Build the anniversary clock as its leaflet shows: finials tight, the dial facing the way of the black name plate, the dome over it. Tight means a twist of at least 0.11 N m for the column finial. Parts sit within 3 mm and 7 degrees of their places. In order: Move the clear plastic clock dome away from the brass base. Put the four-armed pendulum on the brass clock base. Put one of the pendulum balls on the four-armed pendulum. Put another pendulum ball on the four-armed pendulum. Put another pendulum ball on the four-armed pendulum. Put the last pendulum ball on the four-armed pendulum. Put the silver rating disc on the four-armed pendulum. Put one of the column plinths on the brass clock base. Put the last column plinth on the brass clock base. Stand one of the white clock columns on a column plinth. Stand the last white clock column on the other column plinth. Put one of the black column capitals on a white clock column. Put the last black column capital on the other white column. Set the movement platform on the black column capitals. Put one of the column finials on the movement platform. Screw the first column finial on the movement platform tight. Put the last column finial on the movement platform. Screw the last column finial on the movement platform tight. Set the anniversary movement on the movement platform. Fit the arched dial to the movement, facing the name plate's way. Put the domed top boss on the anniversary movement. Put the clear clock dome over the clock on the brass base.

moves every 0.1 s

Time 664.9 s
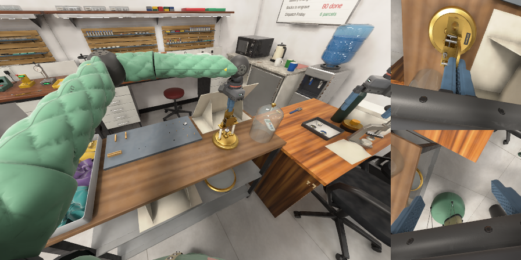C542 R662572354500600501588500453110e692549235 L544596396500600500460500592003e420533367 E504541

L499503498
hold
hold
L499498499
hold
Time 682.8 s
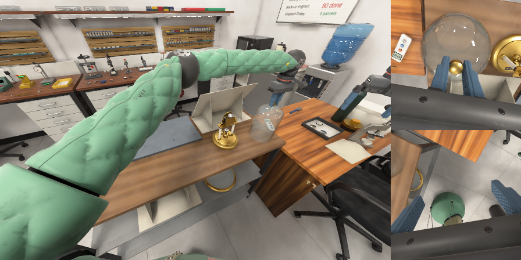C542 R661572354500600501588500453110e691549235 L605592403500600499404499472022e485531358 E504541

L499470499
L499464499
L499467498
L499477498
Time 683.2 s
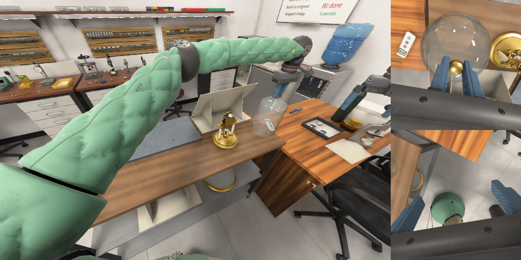C541 R661572354500600501588500453110e691549235 L605579404500600500404500472022e485525357 E504541

L498489498
L498496499
hold
hold
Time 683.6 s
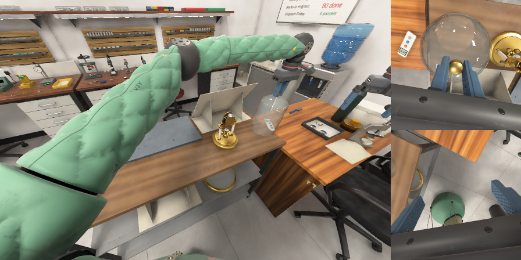C542 R661572354500600501588500453110e691549235 L605578404500600500404500472022e485524357 E504541

L498485498
L497472498
L493460498
L489455497
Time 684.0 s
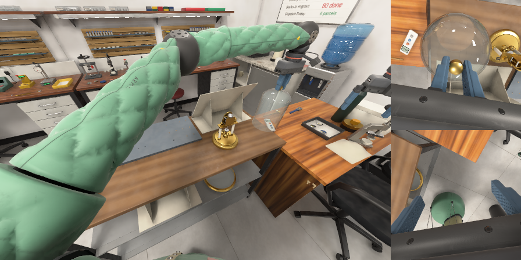C542 R661572354500600501588500453110e690549235 L603567403499600500404499472022e485520356 E504541

L483454496
L479457495
L474461495
L469464494
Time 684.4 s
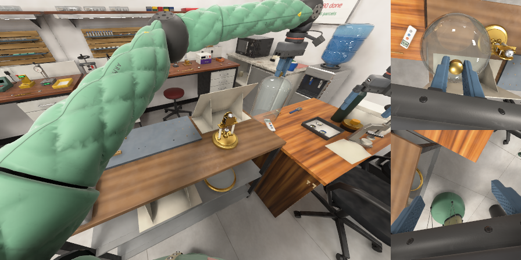C541 R661572354500600501588500453110e691549235 L594551402500600500404500472022e477510356 E504541

L464469492
L460473492
L457478492
L457481492
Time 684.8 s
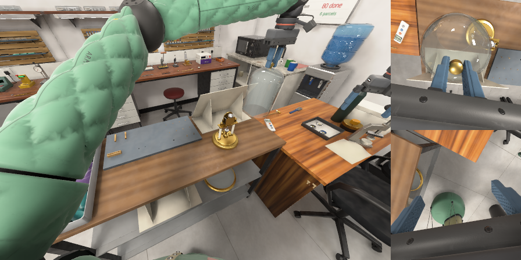C541 R661572354500600501588500453110e691549235 L580542400500600500404500472022e460504358 E504541

L455484491
L455485491
L456486491
L456486491
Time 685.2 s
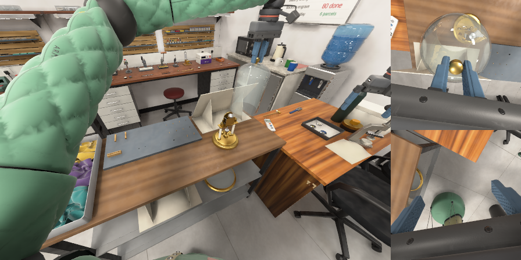C542 R662572354500600501588500453110e691549235 L560536396500600500404500472022e442501359 E504541

L456489491
L457492492
L469500494
L484507496
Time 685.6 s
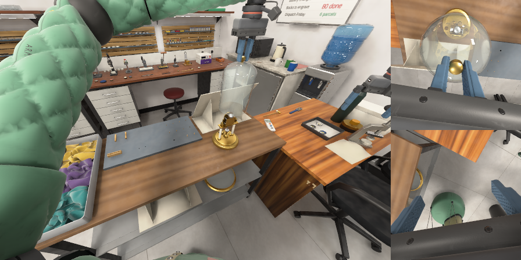C541 R662572354500600501588500453110e692549235 L546535394500600500404500472022e426500359 E504541

L495507498500500500500
hold
hold
hold
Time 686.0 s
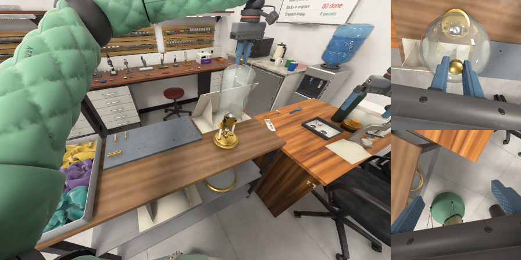C542 R662572354500600501588500453110e691549234 L546537394500600500404500472022e424501359 E504541

hold
hold
hold
L498498499
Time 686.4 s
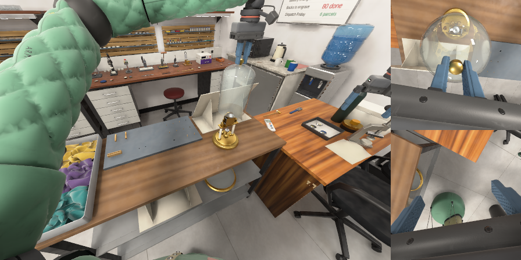C541 R662572354500600501588500453110e692549235 L545537394500600500404500472022e424501359 E504541

hold
hold
L499497498
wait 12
L499501498
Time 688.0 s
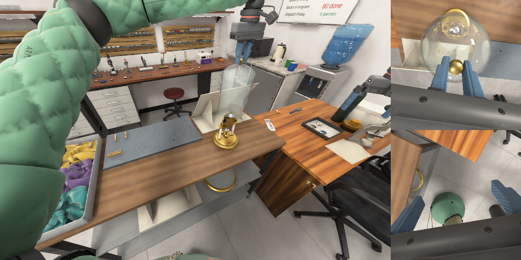C542 R662572354500600501588500453110e691549235 L545537394500600500404500472022e424501359 E504541

L499504498
L498506499
L498507499499500500500
L498514499
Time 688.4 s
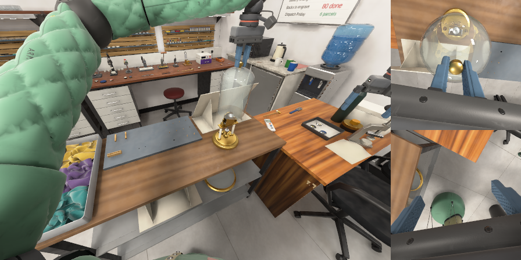C541 R662572354500600501588500453110e691549235 L545540394500600499404500472022e424503360 E504541

L499522499e506511505
L499531499e505516507
L499535498e505520508
L498539498
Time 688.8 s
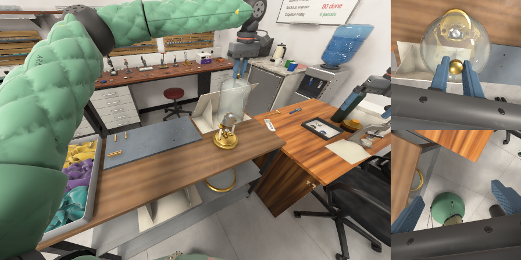C541 R662572354500600501588500453110e691549235 L545553394500600499404500472022e422508362 E504541

L498538499
L498539499
L498539498
L499538498
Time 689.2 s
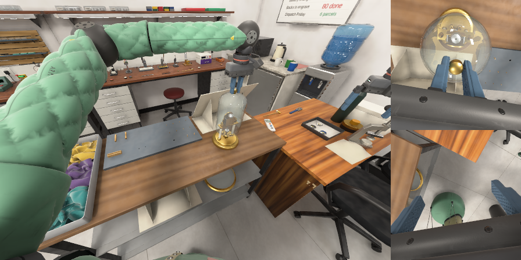C542 R662572354500600501588500453110e691549234 L545571393500600499404500472022e421517364 E504541

L499536498
L499530498
L498520499
L498512499
